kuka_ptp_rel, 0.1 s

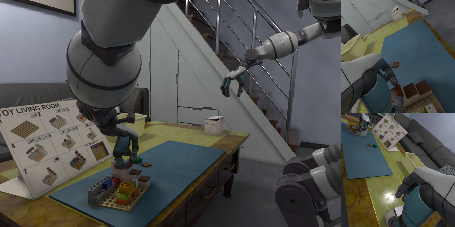R joints 80 97 -68 119 106 -34 -36, 543 -458 276, 0 0 -100, 70 71 0, 50, tips 22 23 153, 30 93 155, 6 93 154. L joints 93 69 -92 96 114 -37 -67, 618 359 76, -3 -1 -100, -33 95 0, 17, tips 25 -32 134, 26 -82 135, 9 -56 80. Torso joints 287. Camera 105 865 369, 55 -82 -16, -83 -56 1

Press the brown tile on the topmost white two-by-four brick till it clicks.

R: GRIP(49.6)
L: PTP_REL {A1 0.11, A2 0.35, A3 0.25, A4 0.50, A5 -0.25, A6 0.13, A7 0.15}
L: GRIP(16.4)
L: SET_thumb({thumb_x 0.0, thumb_y -5.4, thumb_z 0.0})
L: SET_index({index_x 0.8, index_y 4.5, index_z 1.0})
L: SET_middle({middle_x 0.0, middle_y 1.0, middle_z 13.5})
